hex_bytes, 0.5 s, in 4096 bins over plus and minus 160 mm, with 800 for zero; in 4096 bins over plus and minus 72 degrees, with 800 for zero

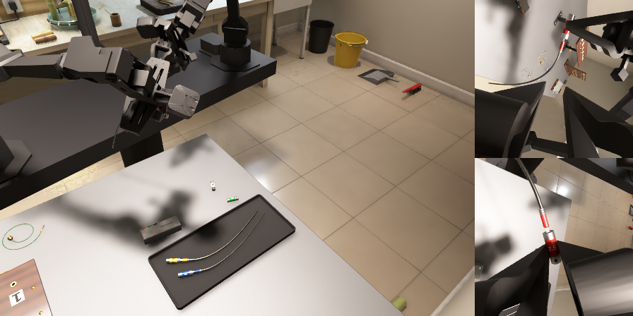R -157 406 594, 13 82 55, 33 -56 76, 9. L -186 371 692, -40 47 -78, -13 -88 -46, 19. Camera 659, 1 67 74, 100 -1 0

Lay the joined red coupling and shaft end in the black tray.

53161776787167EB5EEEC84E6F854D7F98037EFB81
